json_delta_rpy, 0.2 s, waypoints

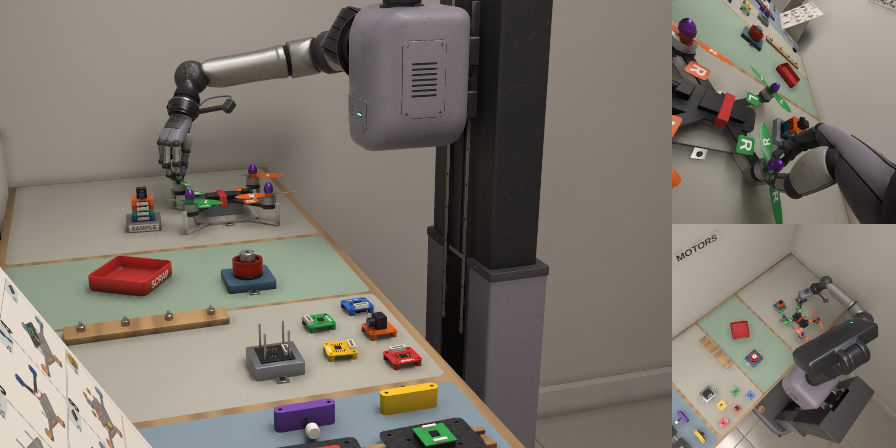R 357 -414 76, 0 0 -100, 58 81 0, 15, tips 12 25 104, 20 53 105, 5 52 105, -9 34 54. Base. Camera 571 1314 523, -28 -91 -31, -95 30 -1

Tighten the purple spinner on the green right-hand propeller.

{"arm": {"position": {"x": 0.3, "y": -0.1, "z": -0.7}, "rotation": {"roll": -0.4, "pitch": 0.1, "yaw": -5.5}, "grip": 0.17, "thumb": {"thumb_x": 1.0, "thumb_y": 0.0, "thumb_z": 0.0}, "index": {"index_x": 1.0, "index_y": 0.0, "index_z": 0.0}, "middle": {"middle_x": 1.0, "middle_y": 0.0, "middle_z": 0.0}, "ring": {"ring_x": -0.1, "ring_y": 0.1, "ring_z": 1.5}}}
